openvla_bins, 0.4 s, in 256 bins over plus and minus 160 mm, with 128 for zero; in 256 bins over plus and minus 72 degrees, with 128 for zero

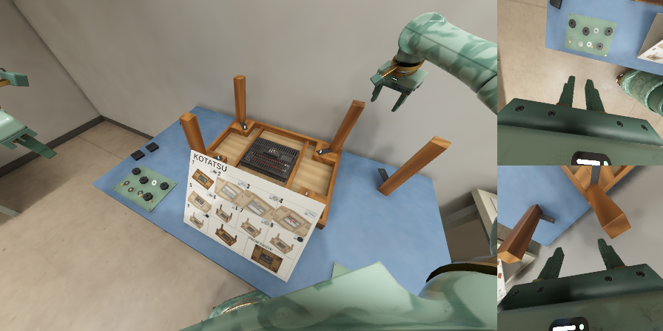R 474 -220 576, 27 46 85, -55 -65 53, 65. L -493 -37 398, -10 48 87, 87 47 -16, 21. Base. Head -15 50. Camera 639, 0 -64 -77

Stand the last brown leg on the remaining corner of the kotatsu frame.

178 171 90 125 161 195 160 128 128 128 128 128 128 48 128 128 128 128 128
